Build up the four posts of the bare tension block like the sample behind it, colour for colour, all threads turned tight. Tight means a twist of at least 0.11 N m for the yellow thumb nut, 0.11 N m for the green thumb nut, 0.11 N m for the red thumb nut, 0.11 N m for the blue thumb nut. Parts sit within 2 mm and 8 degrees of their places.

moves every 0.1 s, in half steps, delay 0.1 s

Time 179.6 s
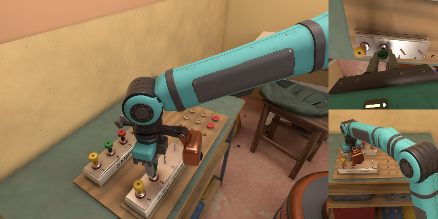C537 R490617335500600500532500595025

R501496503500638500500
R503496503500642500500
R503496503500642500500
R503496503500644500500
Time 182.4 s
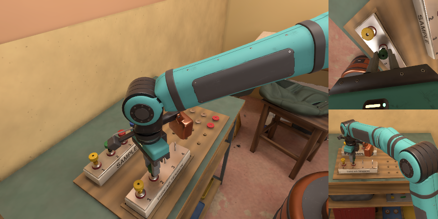C537 R490617335500600500441500581025

hold
R502494501500522500500
hold
hold
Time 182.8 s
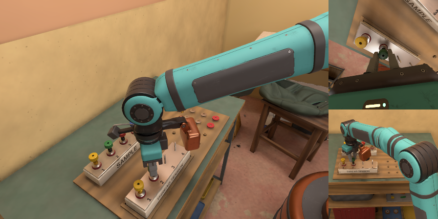C537 R490617335500600500481500598025

hold
R503494503500500500510
hold
hold
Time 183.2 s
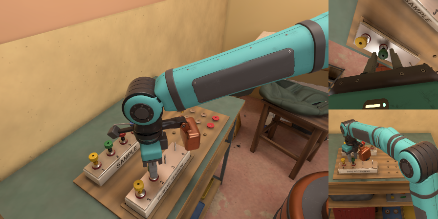C537 R490617335500600500481500598035

R502498501
R502500501500476500500
R502498501500436500500
R502498501500394500500
R502498501500370500500
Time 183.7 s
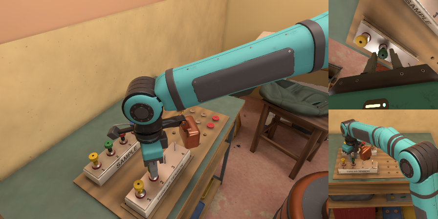C537 R490617335500600500477500597035

R502498501500360500500
R502498501500358500500
R502496501499356502500
R502496501499356502500
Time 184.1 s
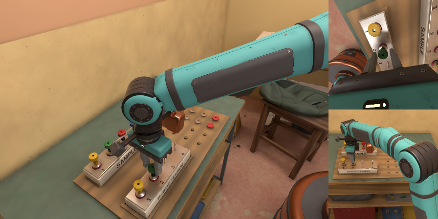C537 R490617335500600500415500553035

R502496501499356502500
R502496501502356501500
R502498501502356501500
R503498499500356500500
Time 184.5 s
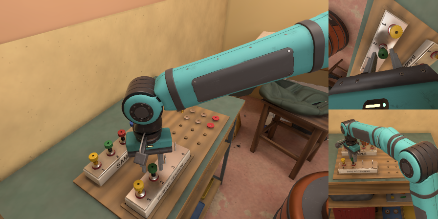C537 R490617335500600500403500478035

R504498502500358500500
R504496502500358500500
R502496501499358502500
R502496501499356502500
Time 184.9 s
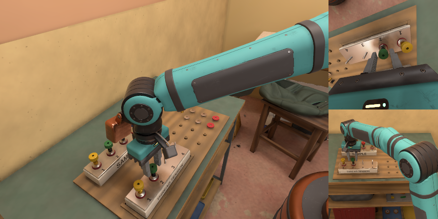C537 R490617335500600500446501416035

R502498501500356500500
R502498501500356500500
R502496501500356500500
R502496501500358500500
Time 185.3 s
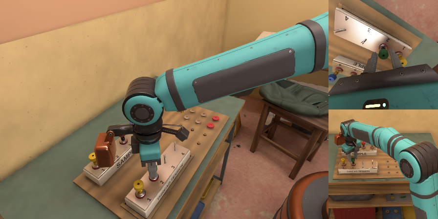C537 R490617335500600501521501402035

R504496502500358500500
R504498502500358500500
R502498501500356500500
R502498501500356500500
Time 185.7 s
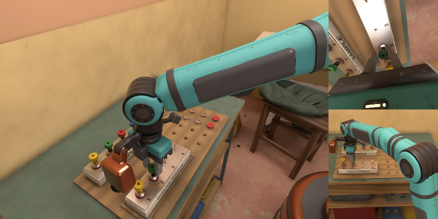C537 R490617335499600501584501445035

R502496501501356498500
R502496501501356498500
R502496501501356498500
R502498501500356500500
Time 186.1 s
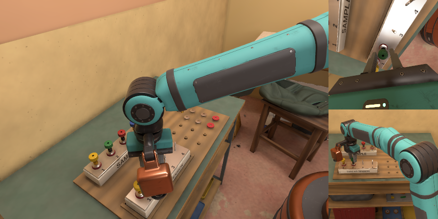C537 R490617335500600500598500520035

R502498501500358500500
R502498501500358500500
R502496501500380500500
R502496501501422498500
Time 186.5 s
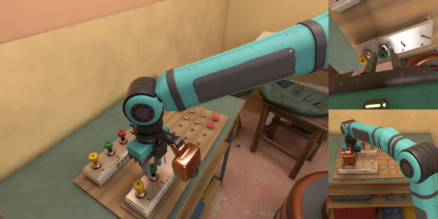C537 R490617335499600500555500583035

R502496501500462500500
hold
R502498501500498500464
hold
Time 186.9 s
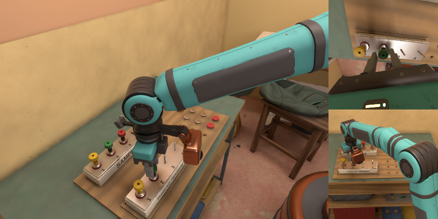C537 R490617335500600500524500597035

hold
hold
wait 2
R501498503500546500500
R501498503500592500500
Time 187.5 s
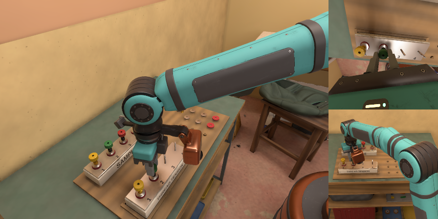C537 R490617335500600500524500597025

R501498503500634500500
R501498503500648500500
R502498501500652500500
R502498501500654500500
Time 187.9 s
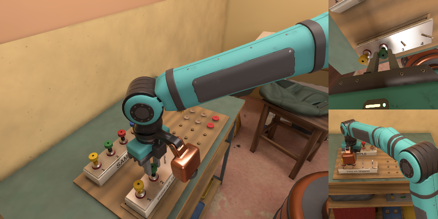C537 R490617335500600500572500569025

R504498502500654500500
R504498502500654500500
R503498503500654500500
R503498503500654500500
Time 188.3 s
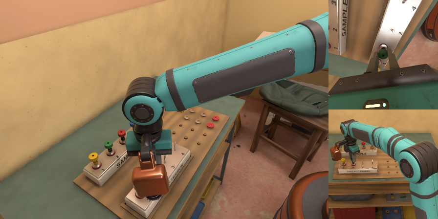C537 R490617335500600500600500493025

R503496503500654500500
R504496502500654500500
R504496502499654502500
R504496502499654502500
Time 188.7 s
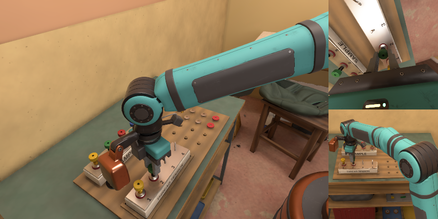C537 R490617335500600501561500421025

R504496502499652502500
R504496502500652500500
R504496502500652500500
R504496502500654500500
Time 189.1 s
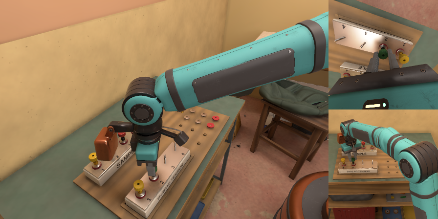C537 R490617335500600500483500401025

R504496502499654502500
R504496502499654502500
R504496502499654502500
R504496502499654502500
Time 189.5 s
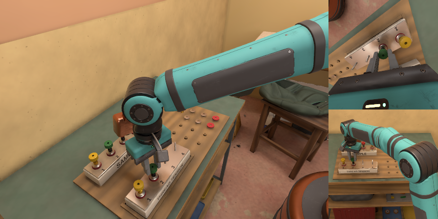C537 R490617335500600500415500447025

R504496502500654500500
R502496501500654500500
R502496501500654500500
R502496501500654500500
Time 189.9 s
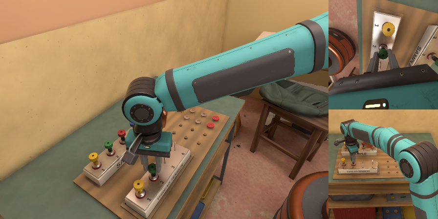C537 R490617335500600500401500517025

R502496501500652500500
R504496502500646500500
R503496503500606500500
R503496503500562500500
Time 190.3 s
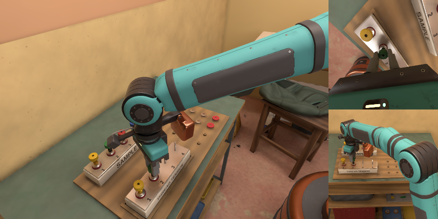C537 R490617335500600500455500589025

hold
hold
hold
R502496501
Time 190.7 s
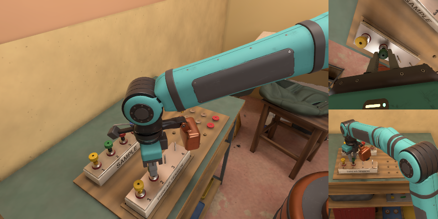C537 R490617335500600500481500598025

R502496501500500500510
hold
hold
hold
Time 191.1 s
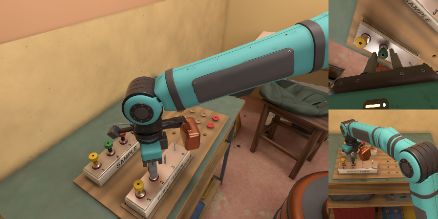C537 R490617335500600500481500598035

R502498501500474500500
R502496501500430500500
R502496501500386500500
R502496501500360500500
R504498502499350502500
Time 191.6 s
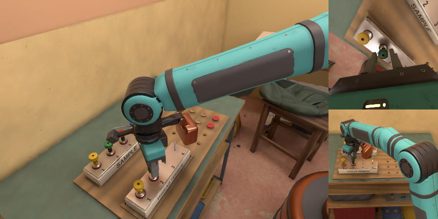C537 R490617335500600500455500589035

R504498502499348502500
R504498502499346502500
R502496501500346500500
R502496501502346501500
